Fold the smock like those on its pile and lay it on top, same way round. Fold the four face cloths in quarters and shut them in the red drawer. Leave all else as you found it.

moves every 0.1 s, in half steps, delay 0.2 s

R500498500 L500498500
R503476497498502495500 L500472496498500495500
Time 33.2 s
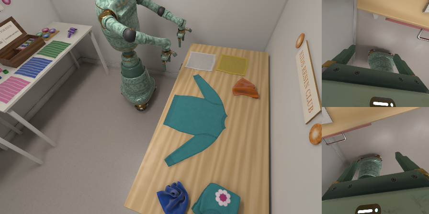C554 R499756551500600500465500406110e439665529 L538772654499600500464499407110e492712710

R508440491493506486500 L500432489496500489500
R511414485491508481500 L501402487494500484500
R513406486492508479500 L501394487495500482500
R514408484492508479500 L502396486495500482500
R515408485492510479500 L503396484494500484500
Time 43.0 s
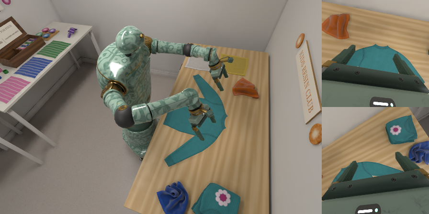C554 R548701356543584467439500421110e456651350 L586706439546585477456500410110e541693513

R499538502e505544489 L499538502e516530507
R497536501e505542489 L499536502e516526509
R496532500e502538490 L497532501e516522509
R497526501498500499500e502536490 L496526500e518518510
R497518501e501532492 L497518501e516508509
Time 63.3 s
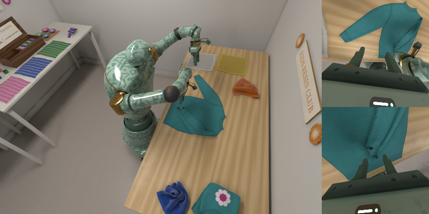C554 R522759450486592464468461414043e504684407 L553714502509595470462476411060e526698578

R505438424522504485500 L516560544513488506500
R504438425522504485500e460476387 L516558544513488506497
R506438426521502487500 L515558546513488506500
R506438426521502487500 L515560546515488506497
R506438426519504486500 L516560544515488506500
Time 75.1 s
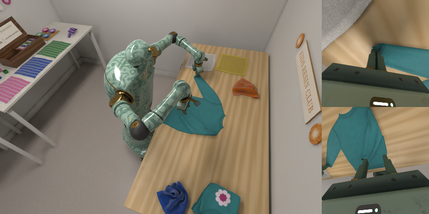C554 R526719403516598509458515411043e466674348 L563776532500600500533499406003e515711587

R497500481 L490440483503508499500
R495500481503500499500 L485438474505512498500
R497502481502500501500 L482442466508518497500
R497502481504500502500 L478446460508522497500
R497502481 L473448451508526497500
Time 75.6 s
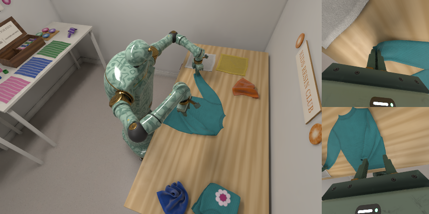C554 R526719400517598511458517411043e464676345 L561765529501600501528501404003e516709586

R497500481503500499500 L468452443511528496500
R496500483503500499500 L465456435511532494500
R496500483503500499500 L466462433513534495500
R497500486 L470472443511530496500
R499500488 L474480454508524497500
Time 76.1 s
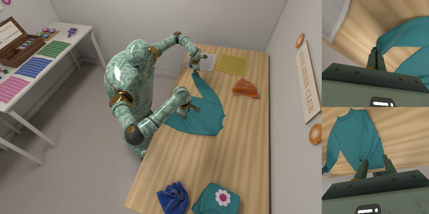C554 R525720395516598514458519411043e460678343 L554752515508599509504509400003e525707578

R498500490503500499500 L476486459507522499500
R497500492 L478486460508522497500
R498500490 L479488458506522496500
R497500492 L477490457506522496500
R497500492502500501500 L476492459508522497500
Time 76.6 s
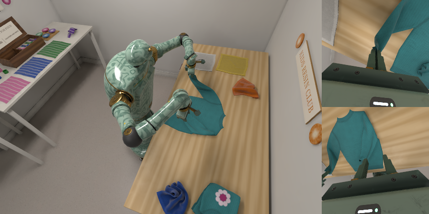C554 R525720392517597515458521412043e458679341 L547746502514598515482518403003e535704566

R498500490 L477492457508522497500e525470448
R498500490 L475494456508522497500e523470447
R500500491 L475496456506522496500e520470445
R499500493501500498500 L475498456505522498500e517474442
R497500492503500499500 L478498455508524497500
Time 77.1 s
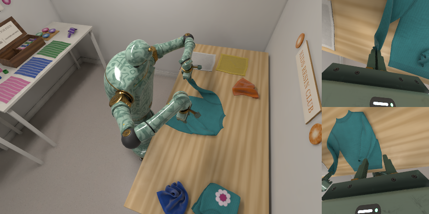C554 R524720389516597516458522412043e456680340 L541744491521596518463525410003e542697552

R498500490 L477500457508524497500
R498498490 L477502457506522496500
R497500492 L477504457506522496500
R497500492502498501500 L477504457508522497500
R498500490 L479506458508522497500
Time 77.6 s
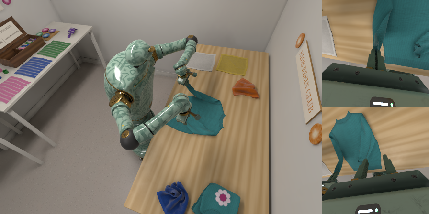C554 R524720387517597518458523412043e454680339 L535744479528594520447532422003e546692536

R500500491503500499500 L478508460506522496500
R499500493 L478510460506520496500
R497498492 L477512457506522496500
R497500488 L473518447509528495500
R496500483503500499500 L468528438511534494500
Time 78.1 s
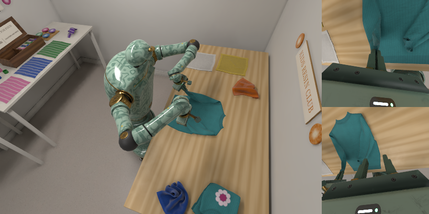C554 R524721384517597519459525412043e453681339 L529747468535591520434539436003e547690519

R497500481 L465536435511534494500
R497500481503500499500 L467540440511532496500
R496500483503500499500 L472546449509528495500
R496500483 L476550455506524496500
R496500483502500501500 L479552463506520496500
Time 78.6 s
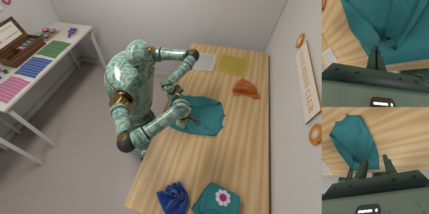C554 R523721380517596521459526413043e450683337 L521755452545588518422548460003e543695497

R497500481504500502500 L484554471503516497500e484544467
R497500481504500500500 L488558482503510499500
R498500484 L493554490502506501500
R499500493 L497534497500504500500
R499500497 L498512499
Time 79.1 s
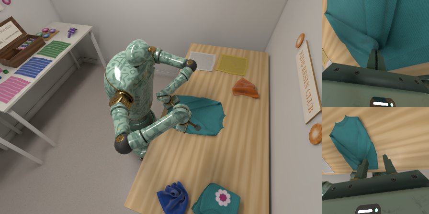C554 R523721375517596524459529414043e447684336 L516769443550585514418552476003e539706486

hold
hold
hold
hold
hold
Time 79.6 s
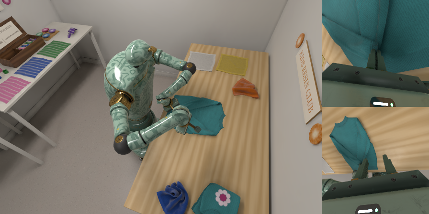C554 R523722374517596524459529414043e447684336 L516774442551585514418552477003e538711485

hold
hold
L500500500500500500523
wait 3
L493500501500500500506
L481490498
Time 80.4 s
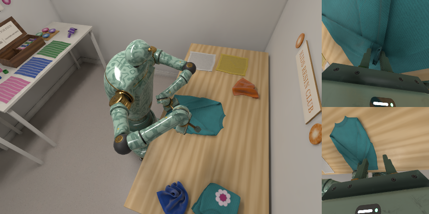C554 R523721374517596524459529414043e447684336 L516773442551585514418553477025e538710485

L476482496500496504500
L482468496497488507500
L489462500495480511500e506474507
L495462502494478513500
L495462502494478513500
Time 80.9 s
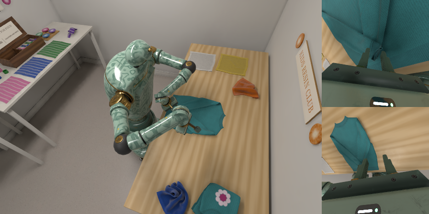C554 R523721374517596524459529414043e447684336 L512768441547587515418549472031e537705483

L495462502494478513500
L496468500498482510500
L497484501499490506500
hold
hold
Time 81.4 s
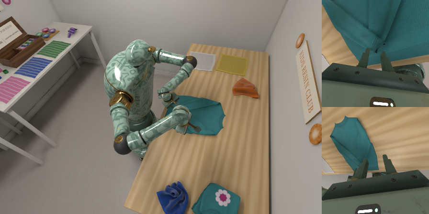C554 R523721374517596524459529414043e447684336 L511759442534592519420539455031e539698486

hold
R523514508496500500500 L493494490495490502500
R546528516492498503497 L488490482490478507500
R559536519489498504500 L487490479487474510500e500504500
R560536518488500501500 L485490480487474510500e500508500
R557534519488500501500 L483488479487474510500
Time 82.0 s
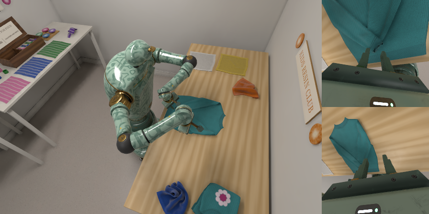C554 R527724375516596522459526413040e452684338 L509758440530594519422535448031e539697486

R556534516488500501500 L484486478487474510500
R558534517488498501500 L485488478487474510500
R558534517488498501497 L485488478487472510500
R557532519488500501500 L485488480487474510500
R556532518488500501500 L485488478487474510500
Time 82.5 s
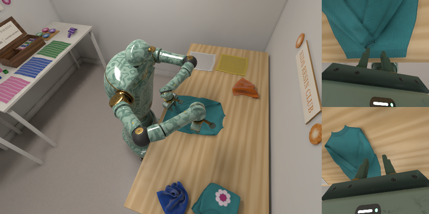C554 R545735380513599511460515410040e472684348 L505755434516598513437520425031e539697486

R558534517488498501500 L485488478487474510500e503510503
R558534517488498501500 L485488478487474510500
R558534517488500501500 L485488478489474510500
R552530516488500501497 L485488478489476510500
R533518510 L490492487492484508500
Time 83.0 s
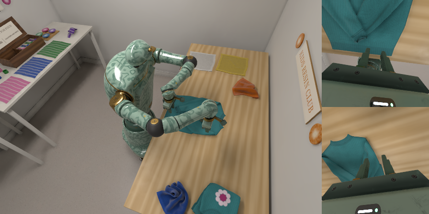C554 R559744384510599502460506408037e485687358 L502752428506600505454507411031e539698486

hold
hold
hold
R499500502
hold
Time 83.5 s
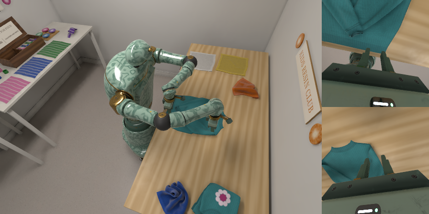C554 R566748386509600497460501408034e492689367 L500750425500600501465501406031e539698487

hold
hold
R489520506501502503500 L490518489
R479540513502502505500 L482538481
R474550515501502507500 L477548477e485542474
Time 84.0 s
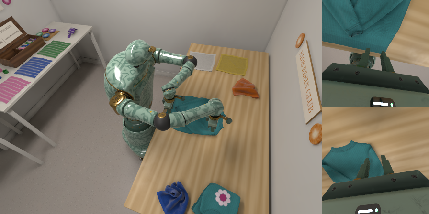C554 R566748386509600497460501408034e492689367 L500751425500600500465500406031e539698487

R474550515501504507497 L477546477498502499500
R473550517502504505500 L479546478
R473550517502504505500 L480546476498500499500
R474550515504504506500 L480546476
R477550514504502506500 L481546479
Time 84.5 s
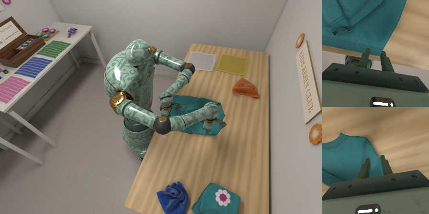C554 R559762390503600498457500410031e491695364 L495763419500600500464500407031e535707480

R484548511 L486546487e485542489
R493546506499500502500 L495542496
R499528502 L499526502
hold
hold
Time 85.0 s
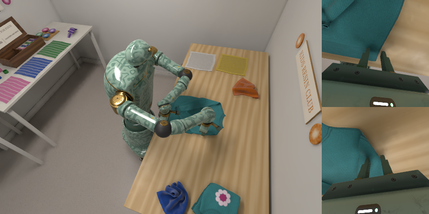C554 R555775393499600499456499410031e491702364 L491775415500600500465500406031e531717476

hold
R500500500
hold
R498502499 L500502500
R499504502 L500504500
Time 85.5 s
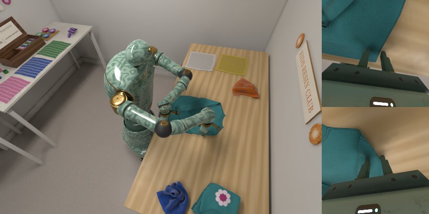C554 R555775393500600499456499410031e491703364 L491776415500600500465500406031e531718477

R499506502 L500504500
R500506500 L500506500
hold
R498504499 L500504500
R500506500
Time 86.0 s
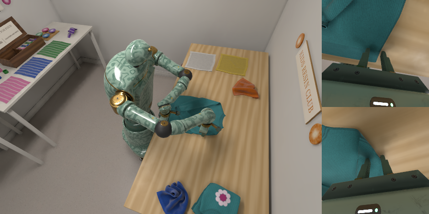C554 R555776393500600499456499410031e491703364 L491776415500600500465500406032e531718477

hold
hold
R498504499
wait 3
R500506500500500500495 L500504500500500500494
L499504502
R499504502499500502493 L501504503498500499496
R501504503 L500504504
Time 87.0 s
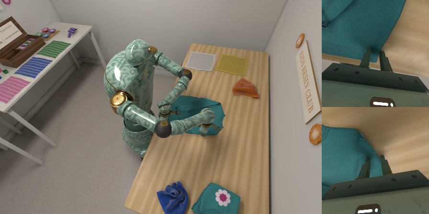C554 R555776393500600500456500410026e491703364 L491776415501600500465500406026e531718476

R501506503499502502495 L500504504499500502495
R500506504 L502504505
R500504504498500499496 L502504505500500500496
L502504505
R500506504500500500497 L500504504500500500497
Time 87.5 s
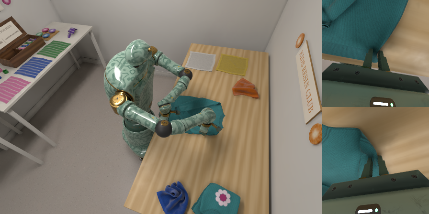C554 R556776394500600500455500410013e492704365 L492776416500600500465500406013e532718477

R502506505 L502504505
R502504505499500502497 L502506505500500500497
L502504505
R500506504 L502504505
R500504504 L502506505
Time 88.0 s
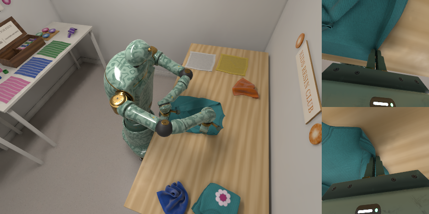C554 R556776395500600499456499410005e492704366 L492776417501600499465499406004e532718478

R502504505 L502504505
hold
L500506504
R499506502
hold
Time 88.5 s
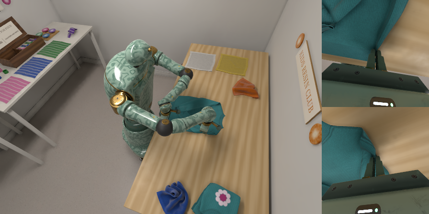C554 R556776395500600499456499410005e493703366 L492776418501600499465499406004e533718479

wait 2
R499504502 L501504503
R500494504 L500494504
R502482505503500499500 L500484509502500501500
R503474508 L500478509
R501472507 L500474509
R504474511497500501500 L501476512497500503500
R505476513494500504500 L502478516494500504500
